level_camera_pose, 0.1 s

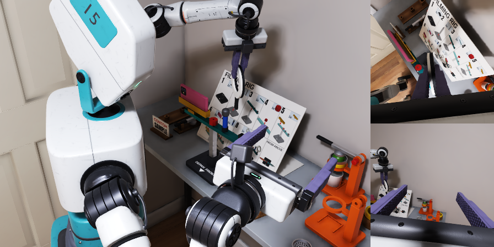R 191 434 611, 62 7 79, 78 11 -62, 128. L 164 580 1249, -6 95 31, 98 1 18, 13. Base. Camera 976, -1 53 85, 100 2 0
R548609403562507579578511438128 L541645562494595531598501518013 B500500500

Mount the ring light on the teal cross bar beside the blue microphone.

R548609403561507579578511438128 L542643549487595528590500543000
